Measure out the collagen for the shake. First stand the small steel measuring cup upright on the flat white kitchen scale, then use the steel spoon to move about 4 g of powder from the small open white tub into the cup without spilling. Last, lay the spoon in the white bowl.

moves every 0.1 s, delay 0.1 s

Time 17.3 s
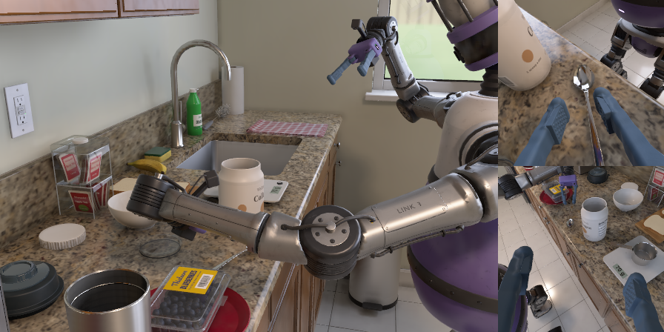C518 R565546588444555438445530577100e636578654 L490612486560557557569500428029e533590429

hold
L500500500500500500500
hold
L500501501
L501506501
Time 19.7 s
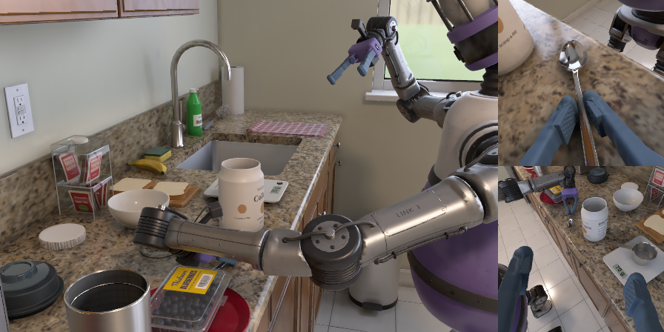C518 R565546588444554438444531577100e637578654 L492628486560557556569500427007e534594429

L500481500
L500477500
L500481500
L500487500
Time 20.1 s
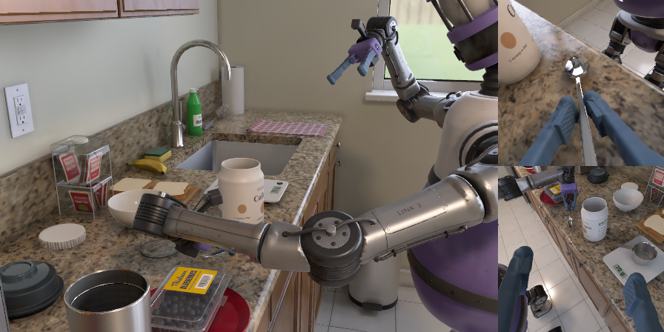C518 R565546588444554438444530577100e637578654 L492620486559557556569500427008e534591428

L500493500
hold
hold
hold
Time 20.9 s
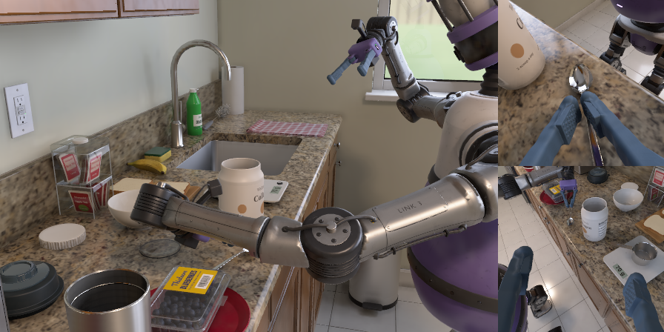C518 R565546588444554438444530577100e637578654 L492616486560557556569500427011e534590427

hold
L499503499500501500500
L498510498500504500500e497495508
L497517497500505500500e496494512
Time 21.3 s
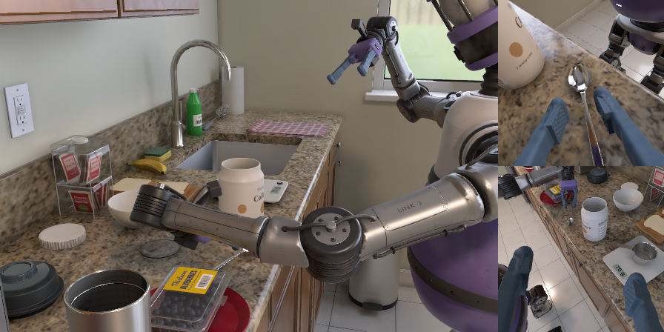C518 R565546588444554438444530577100e637578654 L491618486561557555567500426030e533590428

L497520497500504500500
L498519498
L499516499
L500511500
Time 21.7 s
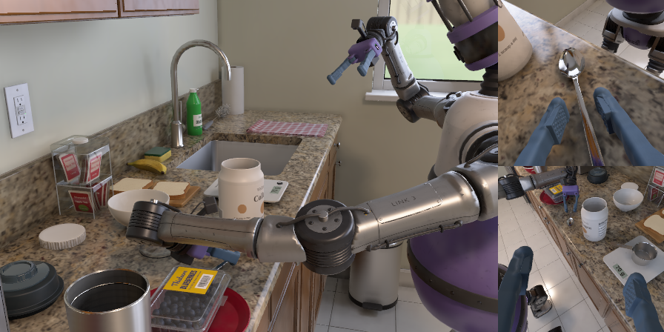C518 R565546588444554438444530577100e636578654 L490626485563557553564500423030e532589433

hold
hold
L500500500499500501470
hold
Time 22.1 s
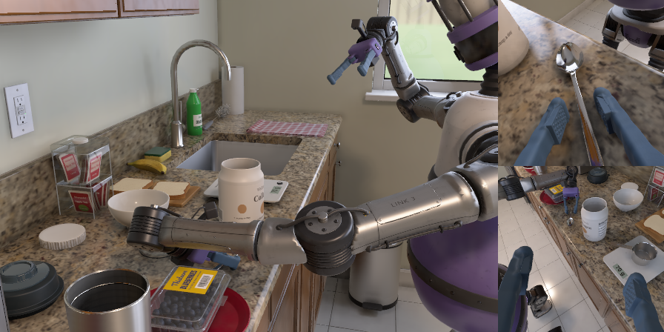C518 R565546588444554438444530577100e637578654 L490628485563557552564500423030e532590434

hold
hold
hold
L499495500
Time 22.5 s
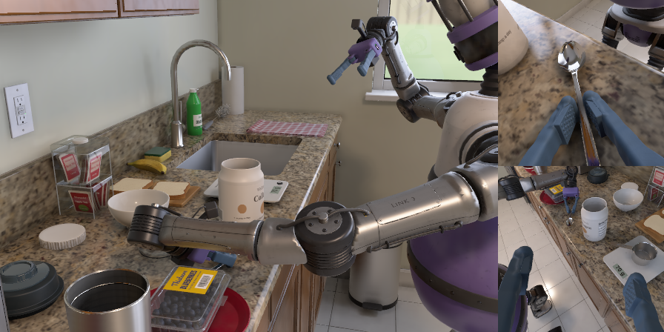C518 R565546588444555438444531577100e637578654 L490628485563558552564500423007e532590433

L499488500
L500481500
L501478500
L501480500501501499500
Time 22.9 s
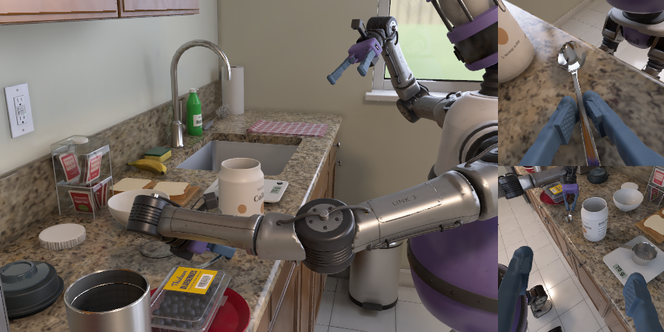C518 R565546588444554438444531577100e636578654 L490622485563558552564500423007e532588432

L500486500
L500493500
L500498500
hold
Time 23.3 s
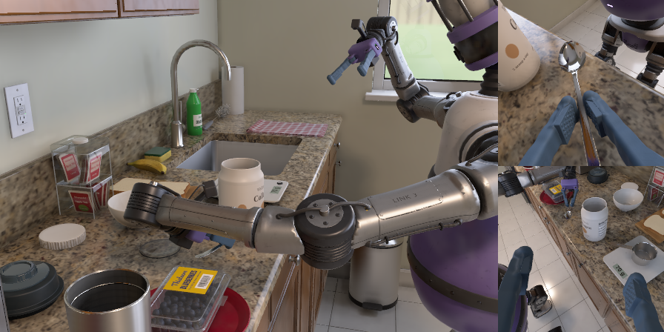C518 R565546588444554438444531577100e636578654 L490616485564557552563500422007e532586432

hold
L498492497498496501500
L497482492496492502500
L496472487495489503500
L495466486494486504500
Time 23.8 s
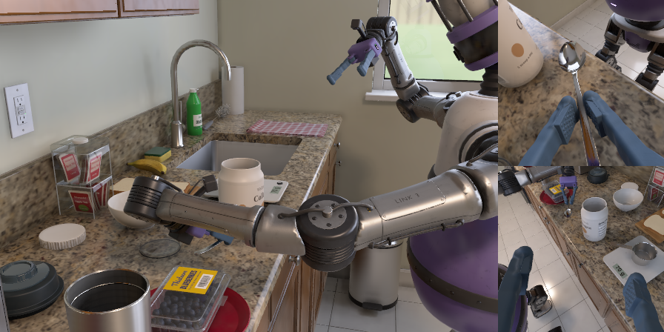C518 R565546588444554438444531577100e636578654 L490613483559560554568499426007e532585427

L495462486494485505500
L496462487494484504500
L496464489494484504500
L497466492494485504500
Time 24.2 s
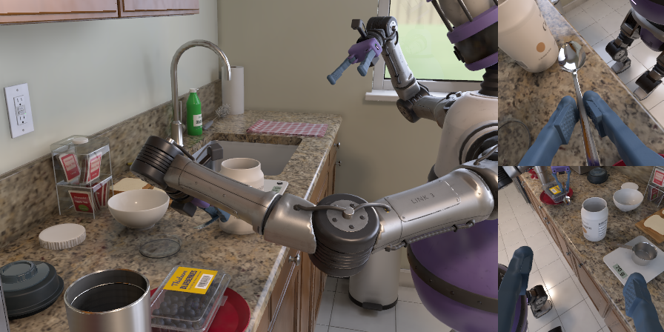C518 R565546588444554438444531577100e637578654 L487597477542569559583498444007e536579414

L499469498494485503500
L500472503494485503500
L502475509494484503500
L503478515494484502500
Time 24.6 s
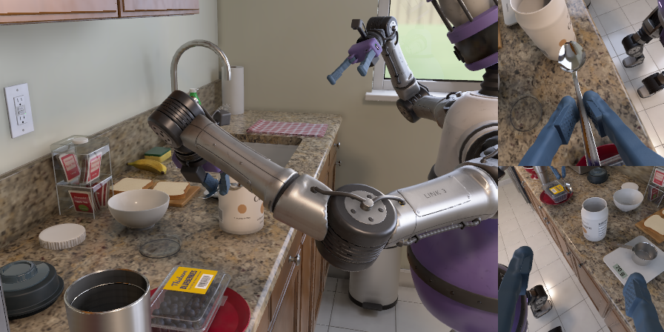C518 R565546588444554438444531577100e636578654 L487581476521578559595499469007e539571407

L505483522494484501500
L506487528495484501500e498487504
L507491535495483501500
L509494541496483500500
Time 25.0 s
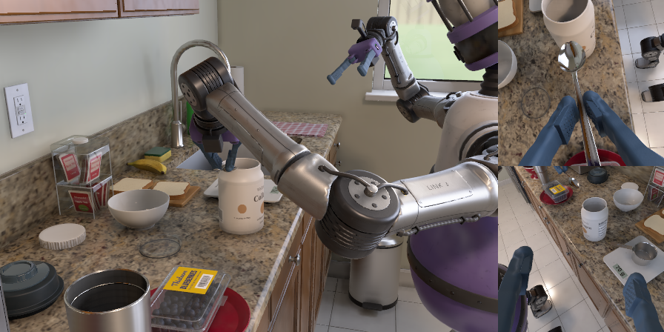C518 R565546588444555438444530577100e636578654 L489574487504583555600499494007e537566409

L509496544496484500500
L508496541496485500500
L506497532497488500500
L504498521498492500500
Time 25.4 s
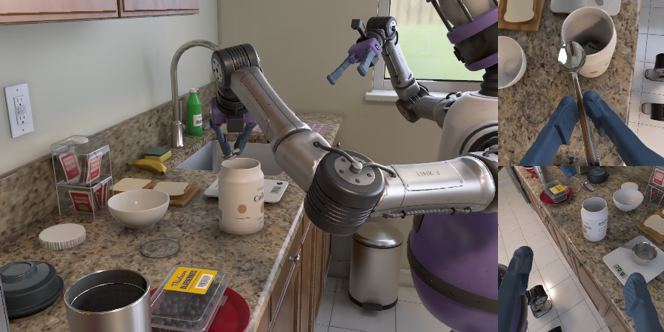C518 R565546588444555438444531577100e636578654 L492572504493587549599500516007e534562417

L502499510
hold
hold
hold
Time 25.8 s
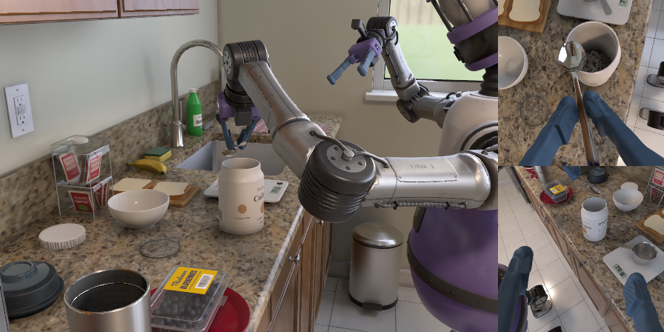C518 R565546588444555438444530577100e636578654 L493572509489588547597500523007e533560421

L505498502495500499500
L509497505489500498500
L512497508485500497500
L512498508484500496500
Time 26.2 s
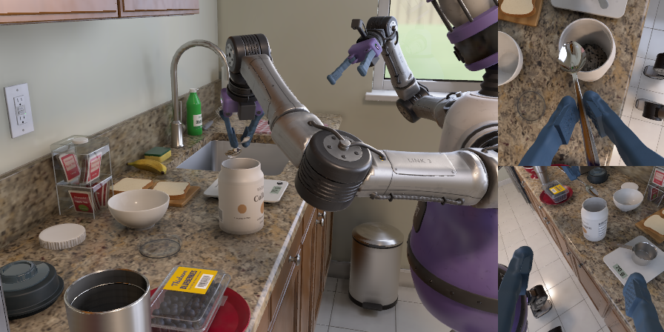C518 R565546588444555438444530577100e636578654 L496571511491592537597500523007e532558424

L509500508483500496500
L506503508483500497500e500479532
L503506509484500497500e502478531
L500508509484500496500e504480533
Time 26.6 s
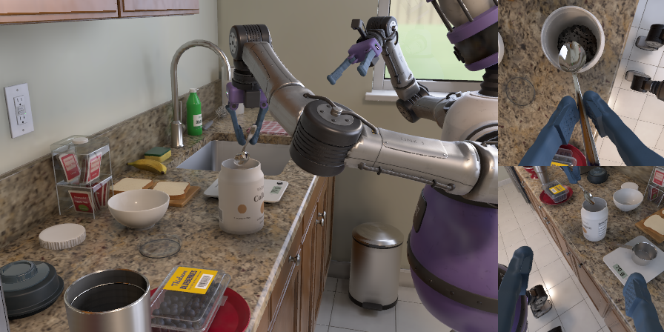C518 R565546588444555438445530577100e636578654 L500572515498600509597500523007e531547442

L498512509484500496500e505483536
L497514510484500497500e507487538
L497520513485500498500e507493541
L497526517487500498500e509496543
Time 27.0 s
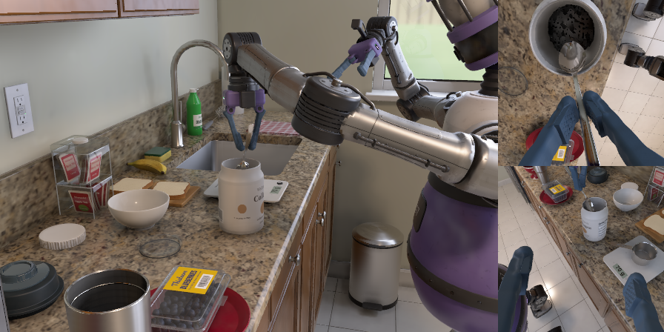C518 R565546588444555438444530577100e637578654 L499578519503599488597500523007e533541454

L496531518489500498500e510501543
L496533517492500499500e507510538
L496530514495500499500
L497525510497500500500
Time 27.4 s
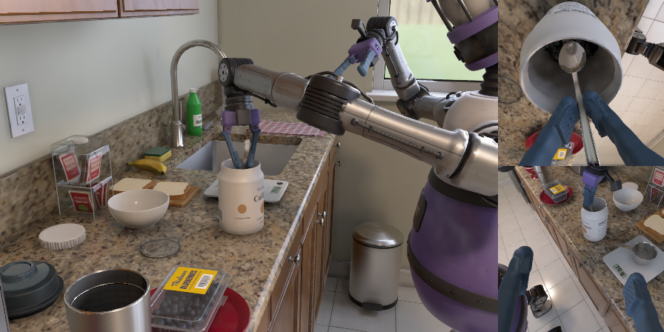C518 R565546588444555438445530577100e636578654 L497592527507596472597500523007e537543473

L498520507
L499517504
L499514503
L499513503501500500500
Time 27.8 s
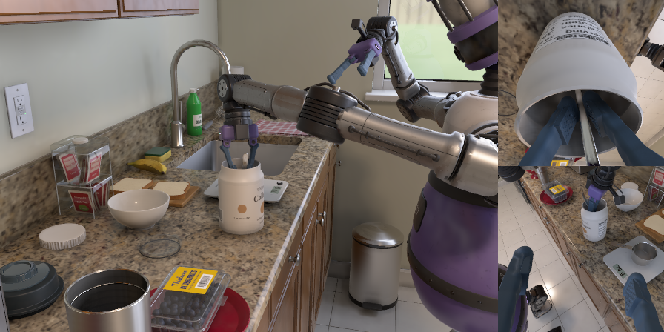C518 R565546588444555438444530577100e637578654 L496600529506595471597501523007e537549479

L500509504504500501500
L500504504507500501500
L499499503508500501500
L499496502508500502500
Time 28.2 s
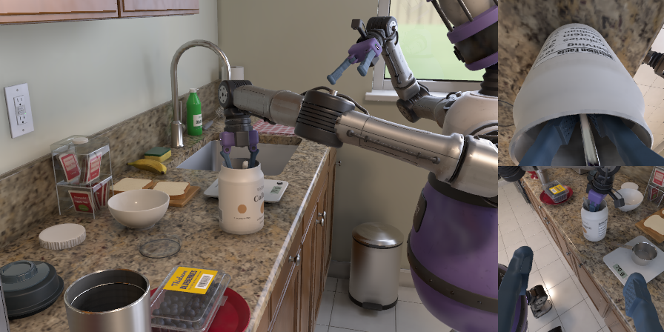C518 R565546588444554438444530577100e637578654 L496603531505598479597500523007e536550475

L500493500508500502500
L501489498507500501500
L501488496506500501500
L501488496507500501500
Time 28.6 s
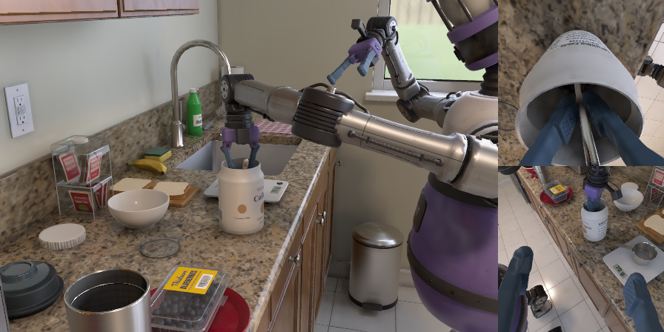C518 R565546588444554438444531577100e637578654 L496600531502599488597500523007e534547468

L501486495508500502500
L502485493509500502500
L502484493509500501500
L501483492509500501500
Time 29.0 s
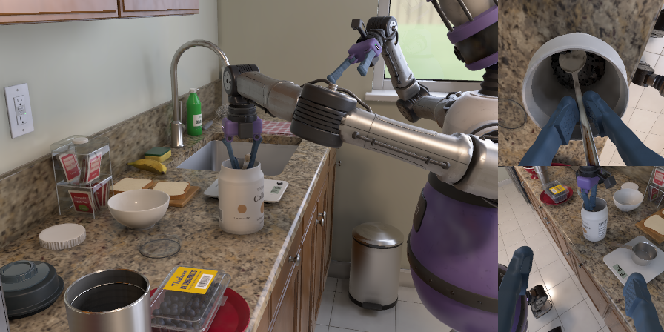C518 R565546588444554438444531577100e637578654 L497594528499600501597500523007e533544457

L502485491511500502500
L503489489514500503500
L503493487517500504500
L503497487518500504500
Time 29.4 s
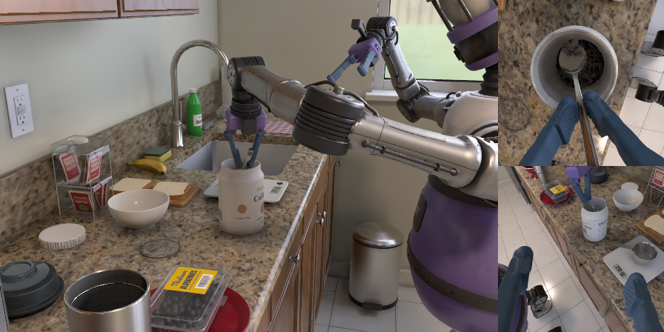C518 R565546588444554438444531577100e637578654 L498588524495598520597501523007e532543443

L503498487518500503500
L503497487518500503500
L502495489518500504500
L502493491517500504500
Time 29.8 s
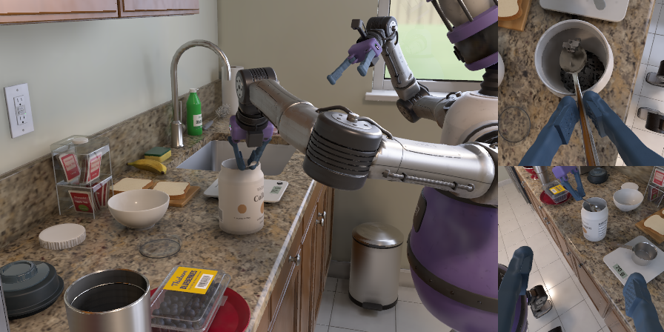C518 R565546588444554438444531577100e637578654 L499586518488586549597500523007e536551417

L502491492517500503500
L501489494516500503500
L500488496511500502500
L500487498505500501500
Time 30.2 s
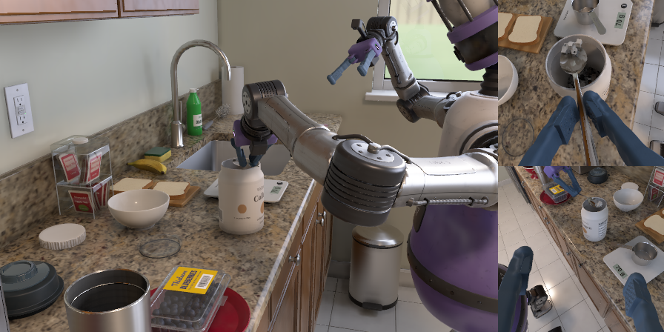C518 R565546588444554438444531577100e637578654 L500582515484573566597500523007e539556407

L501491499502500501500
hold
hold
hold
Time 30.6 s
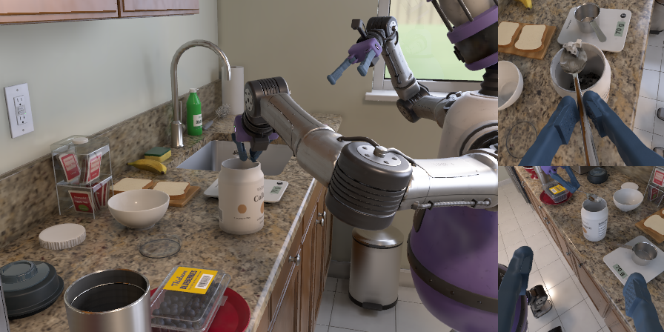C518 R565546588444554438444530577100e637578654 L500579514483571568597500523007e541556405

hold
hold
L501500506500499500500
L503501513501497500500
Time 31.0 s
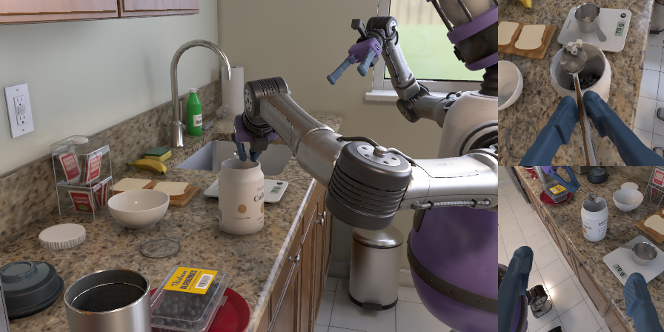C518 R565546588444555438444530577100e637578654 L500579515483571568597500524007e541556405

L505501521501494501500
L507501528502492501500
L508502535502490501500
L509504540502489501500
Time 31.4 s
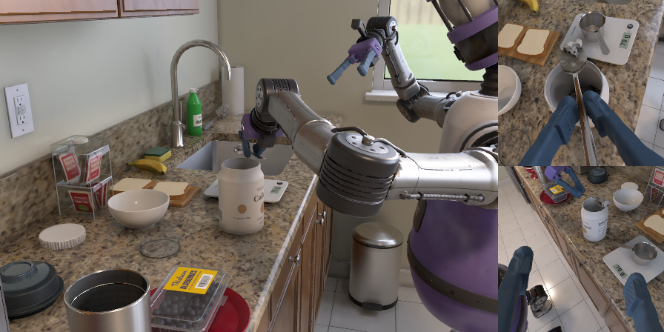C518 R565546588444555438444530577100e637578654 L502580525476570568594500533007e538554410

L509507542502489501500
L509510542501489500500
L507514540501490500500
L506517539501491500500
